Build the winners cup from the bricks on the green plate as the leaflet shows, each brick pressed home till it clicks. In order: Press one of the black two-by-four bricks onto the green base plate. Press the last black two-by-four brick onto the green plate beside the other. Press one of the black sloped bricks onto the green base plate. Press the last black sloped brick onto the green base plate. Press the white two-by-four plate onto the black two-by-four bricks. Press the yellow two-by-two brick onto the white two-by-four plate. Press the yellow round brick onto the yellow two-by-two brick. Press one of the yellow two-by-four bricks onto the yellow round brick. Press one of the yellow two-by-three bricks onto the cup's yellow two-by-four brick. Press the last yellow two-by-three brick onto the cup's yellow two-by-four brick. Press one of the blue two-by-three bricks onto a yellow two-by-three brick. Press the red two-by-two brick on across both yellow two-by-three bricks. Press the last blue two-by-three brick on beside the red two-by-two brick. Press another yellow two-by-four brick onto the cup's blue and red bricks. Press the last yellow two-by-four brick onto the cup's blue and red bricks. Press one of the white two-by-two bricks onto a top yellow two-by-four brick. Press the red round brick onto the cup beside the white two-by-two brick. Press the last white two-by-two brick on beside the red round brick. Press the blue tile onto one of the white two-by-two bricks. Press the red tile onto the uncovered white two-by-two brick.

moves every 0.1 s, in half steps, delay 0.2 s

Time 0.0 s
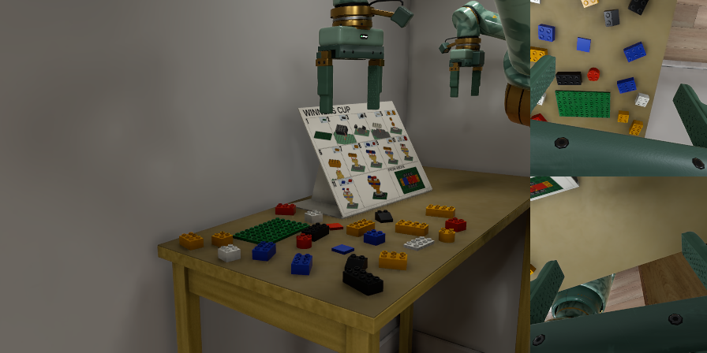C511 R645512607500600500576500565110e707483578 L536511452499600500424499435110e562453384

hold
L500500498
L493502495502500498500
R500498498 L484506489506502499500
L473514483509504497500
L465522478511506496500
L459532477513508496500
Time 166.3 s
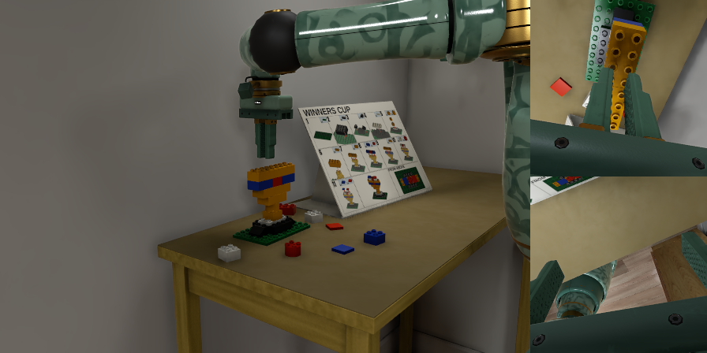C511 R634488595500600500581500558110e689458555 L500538506499600500423499564014e506485434

L550500541500512502500
L546504541500510500500
L540506536500508500500
L535508531502508500500
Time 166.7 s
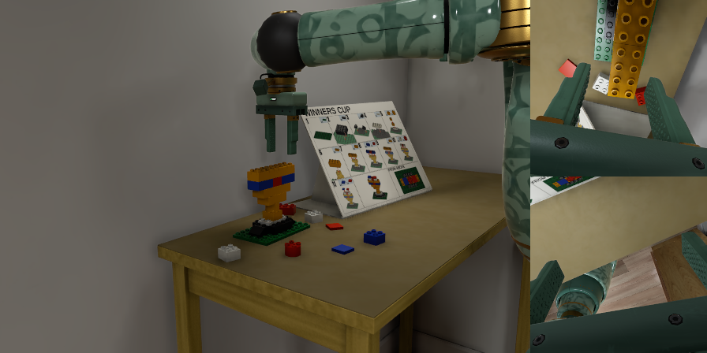C511 R633488595500600500581500558110e689458555 L509538514499600500429499570051e509484442

L532512528502508500500
L530516526500508500500
L528520523500506500500
L526524523500506500500
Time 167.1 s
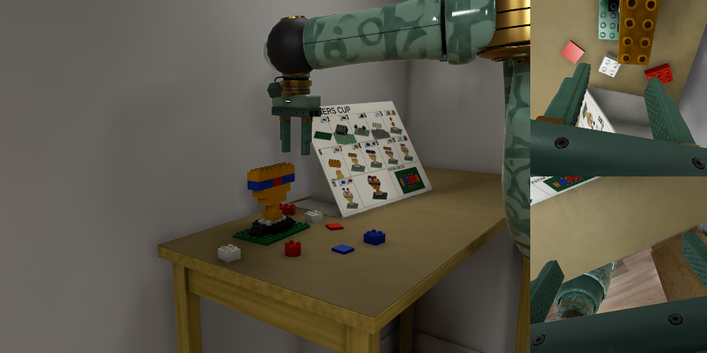C511 R633488595500600500581500558110e689458555 L517540521499600500433499574051e513486449

L523528520500508500500
L520532516500508500500
L516536513502506500500
L514540511502506500500
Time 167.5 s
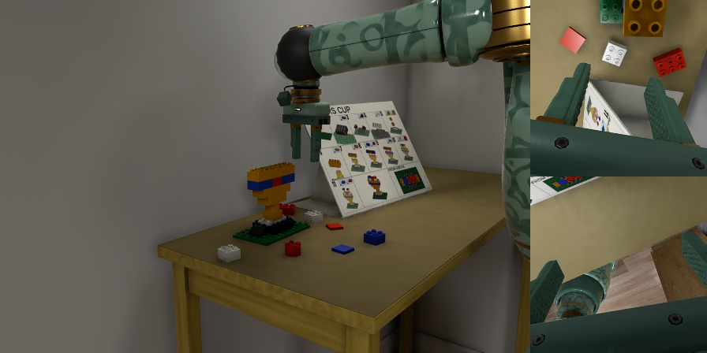C511 R633488595500600500581500558110e689458555 L523545527499600500437500578051e517489455

L512544510500508500500
L509546508500508500500
L507548505500508500500
L504552503500510500500
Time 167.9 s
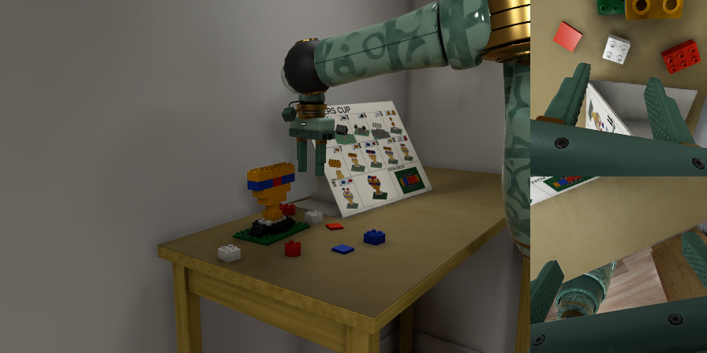C511 R633488595500600500581500558110e689458555 L526554529499600500441499581051e520494458

L504554501502510500500
L502550498502508500500
L500542500500506500500
L500530500500504500500
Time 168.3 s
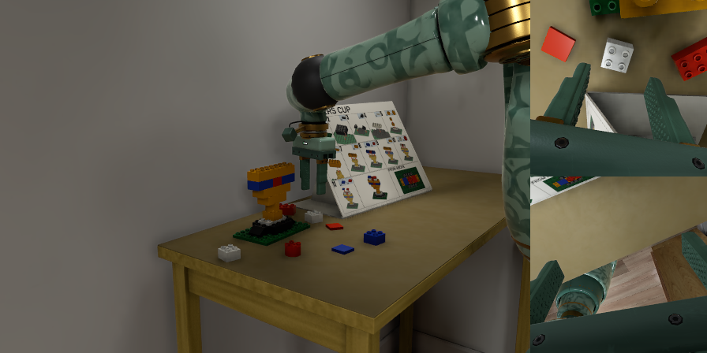C511 R633488595500600500581500558110e689458555 L527566530499600500447499585051e523501459

L502518500
hold
L500500498
hold
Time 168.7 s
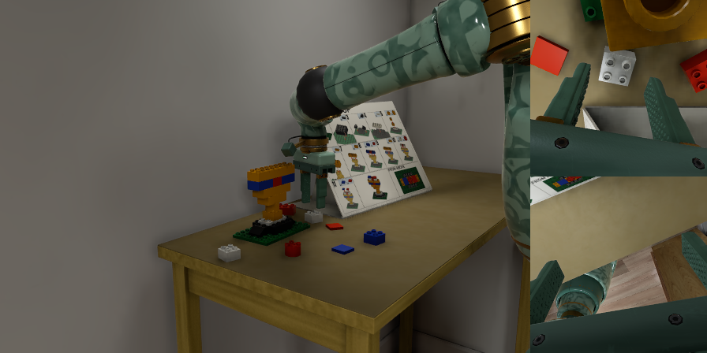C511 R633488595500600500581500558110e689458555 L527573530499600500450500587051e525505459

hold
L500510498
L503520496
L502526498
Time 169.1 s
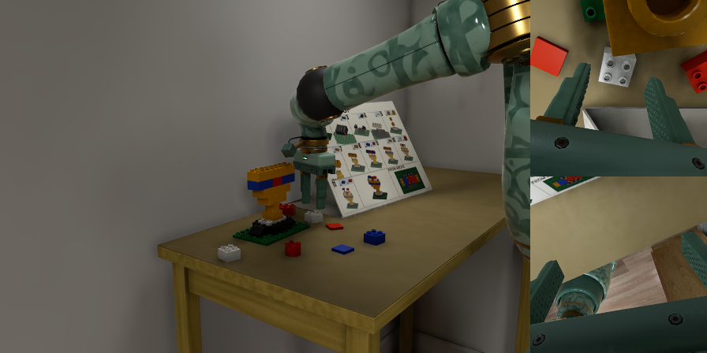C511 R633488595500600500581500558110e689458555 L527573530499600500450499586051e525505459

L500528498
L500526498
L500526498503500496460
L501522496503500492460
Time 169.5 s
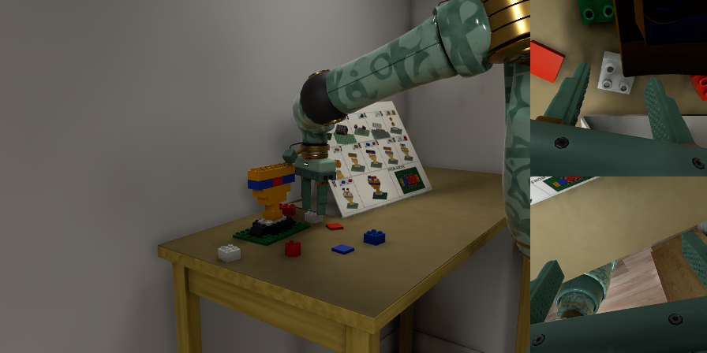C511 R634488595500600500581500558110e689458555 L527577530497600499450499587051e527507460

L501518496506498491460
L501518496506498491500
L501516496
L501502496e484496485
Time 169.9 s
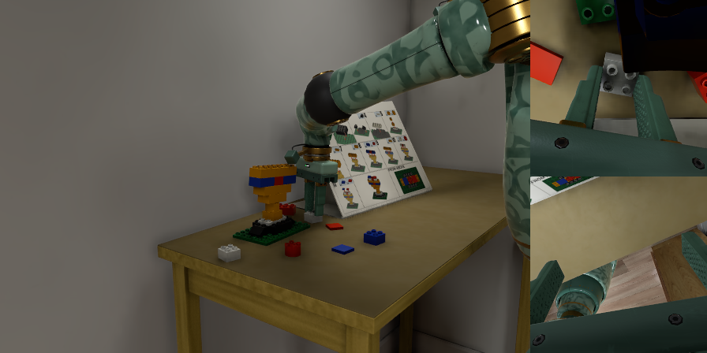C511 R634488595500600500581500558110e689458555 L527578531495600498450499587030e528507461

L499482494506496491500
L499456496505490493500
L498432498500488498500
L500426498500488500500
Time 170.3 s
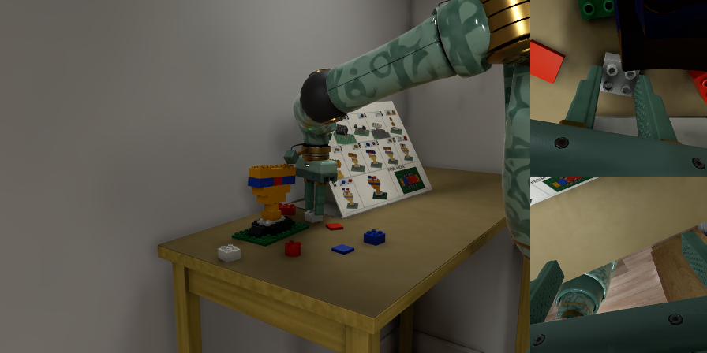C511 R633488595500600500581500558110e689458555 L527577530498600500449499586030e526506460

L498432498500488500500
L495438495498488500500
L491440492498490500500
L490446490500490500500
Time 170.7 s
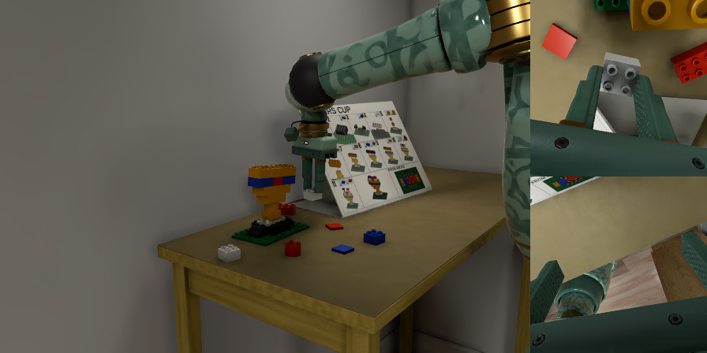C511 R634488595500600500581500558110e689458555 L527562530499600501441499581030e521498458

L490452490500490500500
L486456489500492500500
L482458487500492500500
L478460484500492500500
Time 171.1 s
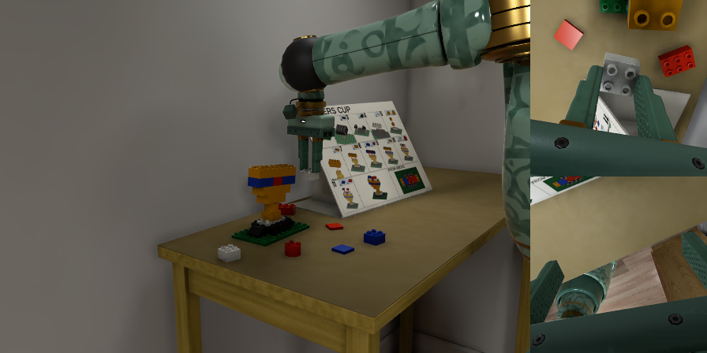C511 R633488595500600500581500558110e689458555 L524550528499600501435499576030e518492456

L475462481500490500500
L473466479500490500500
L469470478498492500500
L466474474498492500500
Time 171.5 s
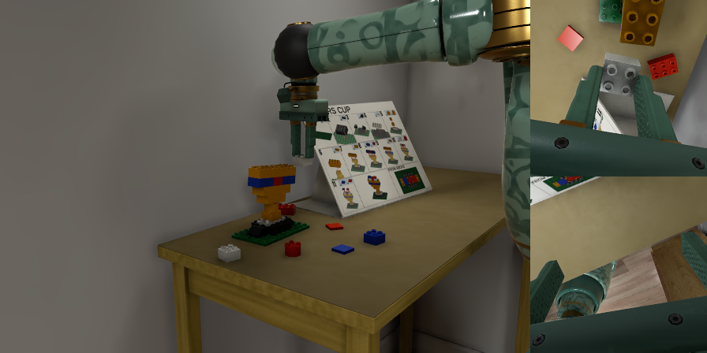C511 R633488595500600500581500558110e689458555 L520541525499600501430498571030e515487452

L462476471500490500500
L462482473500490500500
L469492478500492500500
L478508484500494500500
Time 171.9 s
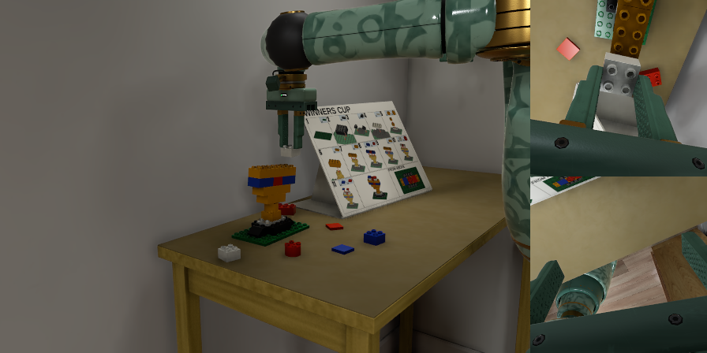C511 R633488595500600500581500558110e689458555 L512535519499600500425499566030e512483447

L486520489500496500500
L493522495
L498516498500498500500
L502508498
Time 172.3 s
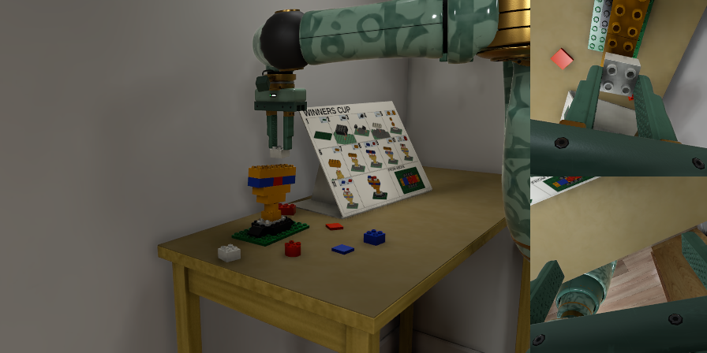C511 R633488595500600500581500558110e689458555 L507536516499600500422499562030e510484444

L502502498
hold
hold
L502490502500502502500
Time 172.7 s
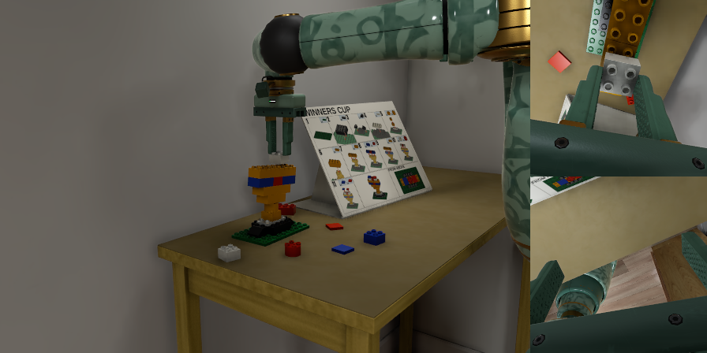C511 R633488595500600500581500558110e689458555 L507539516499600500421499562030e510485443

L505484505498502502500
L509494508495502503500
L510510510
L508514510498500502500
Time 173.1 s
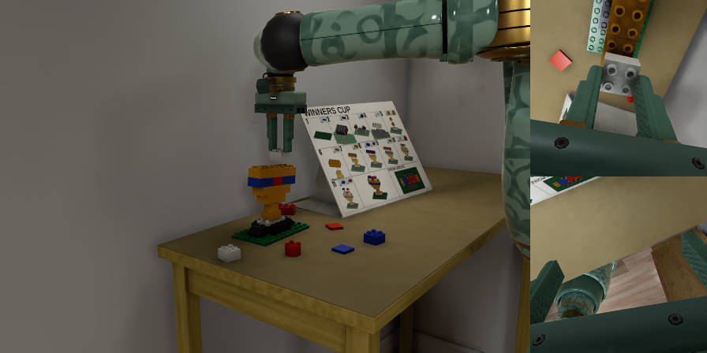C511 R633488595500600500581500558110e689458555 L507537516498600499422499563030e511484444

L505510505
hold
hold
hold
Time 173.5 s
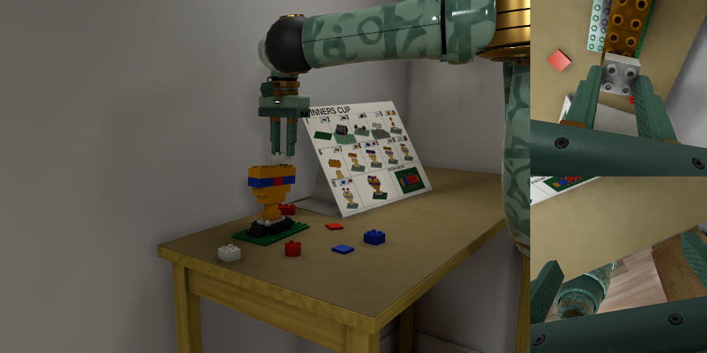C511 R633488595500600500581500558110e689458555 L509540518497600497422499563030e512485447

L502500498500502500500
L504502499
L505504497502502498500
L505504497
L502510498
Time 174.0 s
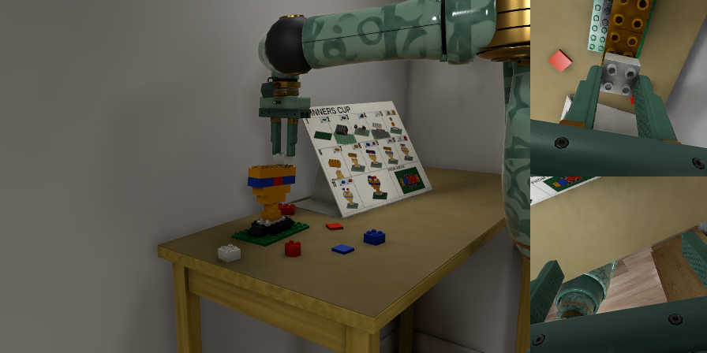C511 R633488595500600500581500558110e689458555 L509540518497600497423499563030e512485447

L500514498
L501518496
L499522496
L499526494
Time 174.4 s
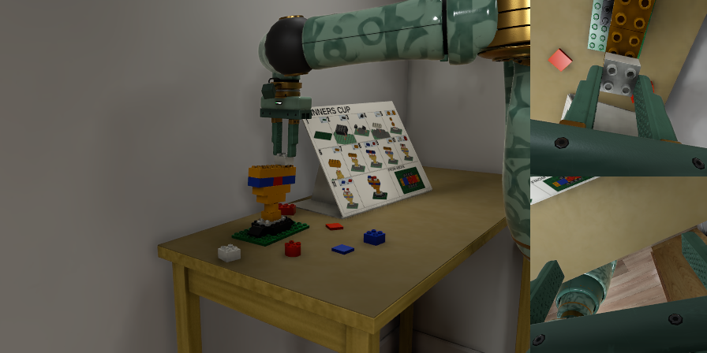C511 R634488595500600500581500558110e689458555 L510540518496600499423498564030e512486447

L495530493496498497500
L494534491
L492536488
L490538488
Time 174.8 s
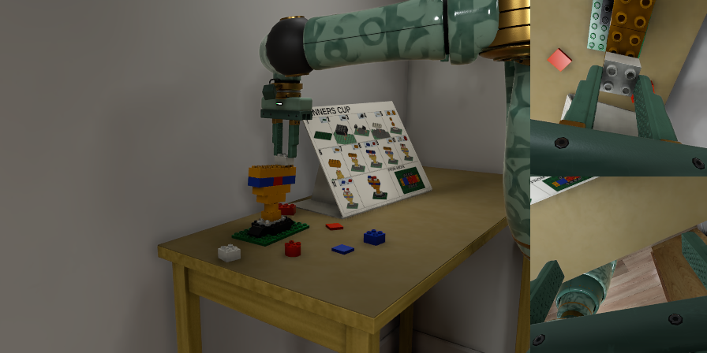C511 R634488595500600500581500558110e689458555 L510541518496600499423498564030e512486447

L488542486
hold
hold
hold
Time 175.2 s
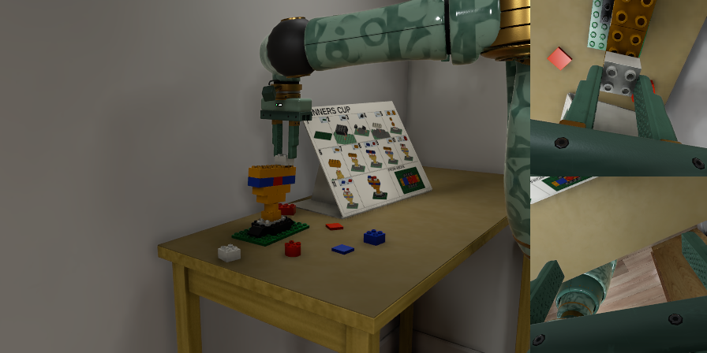C511 R635488595500600500582500558110e689458555 L510541518497600500423498564030e512487446

L494520491
L501500496
L502498500498500500500
hold
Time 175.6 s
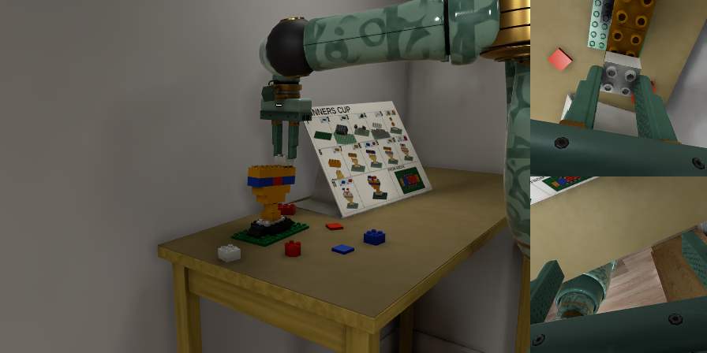C511 R634488595500600500581500558110e689458555 L510541518497600499423499564030e512487446

hold
L502500498
hold
hold
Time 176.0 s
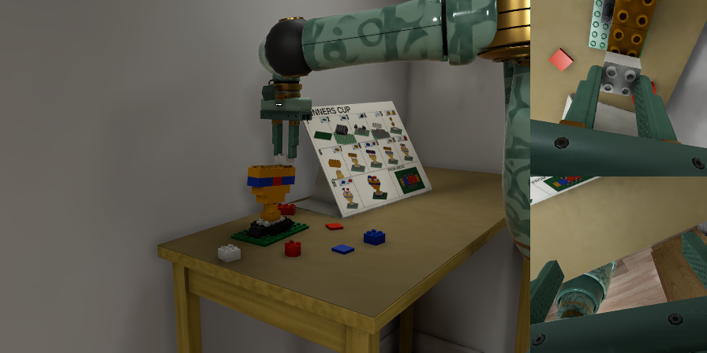C511 R633488595500600500581500558110e689458555 L510541518497600498423499564030e512486447

L500484500
L502472498
L512478488
L521496475500500498500
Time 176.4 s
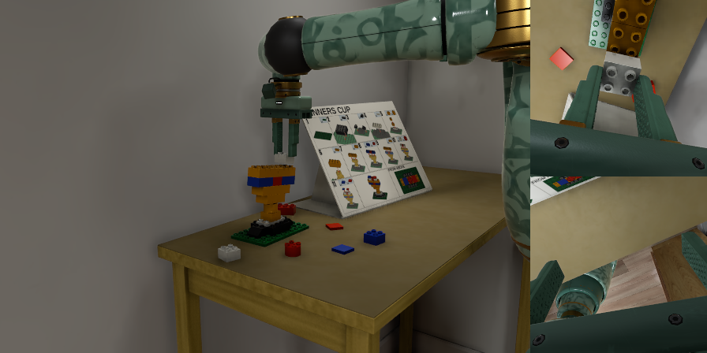C511 R633488595500600500581500558110e689458555 L510539518497600499423499564030e512486447

L533516463503500496500
L540530456503500496500
L542534455503500496500
L540536458503500496500
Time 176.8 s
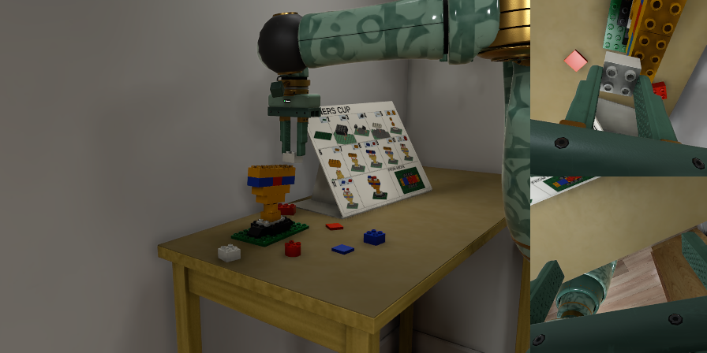C511 R633488595500600500581500558110e689458555 L516540512498600500423499564030e509485442

L533534465503500496500
L528534470
L525536476503500496500
L520536479
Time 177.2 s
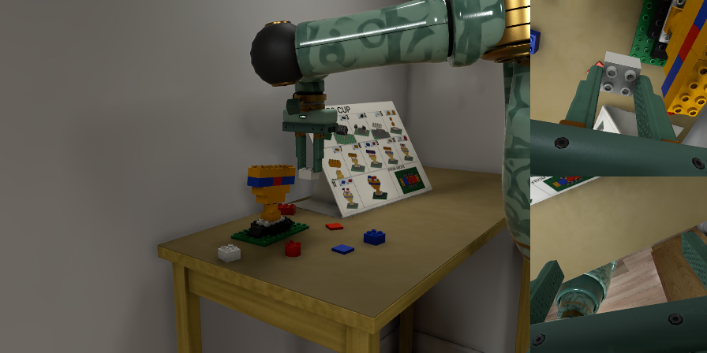C511 R633488595500600500581500558110e689458555 L523547504500600502423499564030e507489434

L518538481502500498500
L517542483502500498500
L515548486502500498500
L512552488503500496500
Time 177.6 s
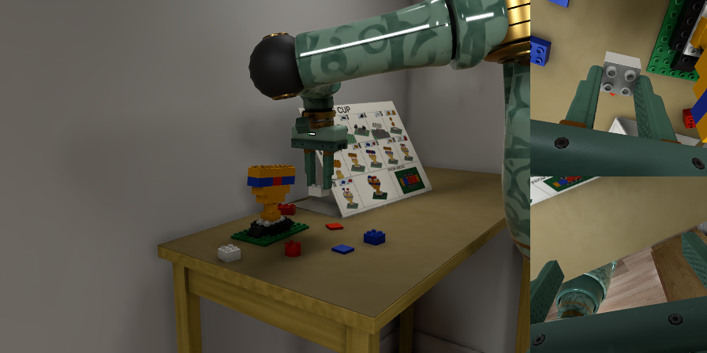C511 R633488595500600500581500558110e689458555 L528556500502600504423499564030e506494429

L510556490503500496500
L507558493504500499500
L505552497504500499500e505522493
L502544498502500498500
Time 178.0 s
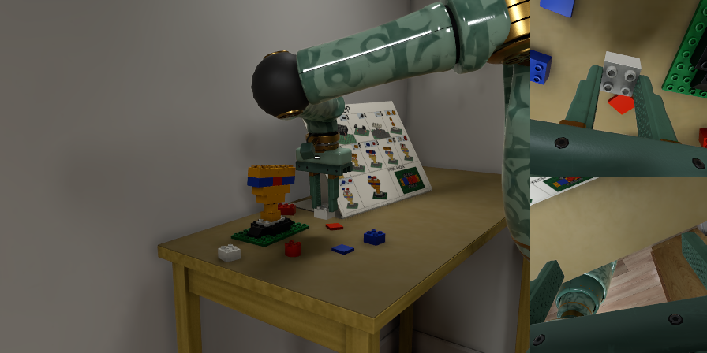C511 R633488595500600500581500558110e689458555 L530568498504600506423499564030e507500427

L502530498
L502518498
L500506500
hold
